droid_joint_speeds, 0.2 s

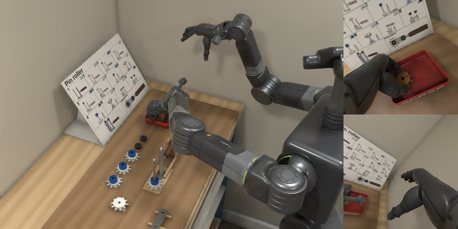R joints 67 13 -17 100 14 -102 19, 597 -184 331, 38 0 -92, 92 0 38, 96, tips 15 -12 123, 21 106 124, 4 106 125, -13 107 122, -28 104 102. L joints 88 -2 -108 49 63 -50 88, 669 -53 30, 7 -26 -96, -96 -27 0, 24, tips 15 -19 124, 15 -70 125, 6 -45 62, -10 -43 56, -22 -41 51. Torso joints 316. Base. Camera -148 914 1100, 47 -61 -64, -78 -62 1

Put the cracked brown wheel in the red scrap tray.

[0.00, 0.00, 0.00, 0.00, 0.00, 0.00, 0.00, 0.00, 0.000, 0.000, 0.000, 0.000, 0.000, 0.000, 0.000, 0.000, 0.000, 0.000, 0.000, 0.000, 0.000, 0.000, 0.000, 0.00, 0.00, 0.00, 0.00, 0.00, 0.00, 0.00, 0.73, -0.001, 0.045, 0.006, -0.004, -0.050, 0.008, 0.000, 0.000, 0.000, 0.000, 0.000, 0.000, 0.000, 0.000, 0.000, 0.000, 0.000, 0.000, 0.00]
